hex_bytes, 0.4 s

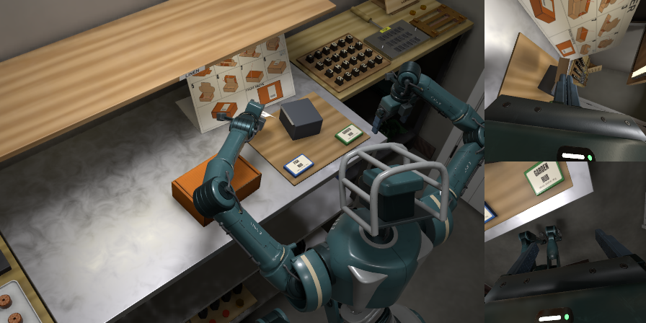R 564 1205 1235, 0 100 0, 87 0 49, 110. L 127 1199 1253, 26 48 84, 30 -86 40, 0. Base. Camera 1377, 5 75 65, 100 -7 0

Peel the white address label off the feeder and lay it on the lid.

80080080080080080001380B7246BD8619E66EDFFF800800800
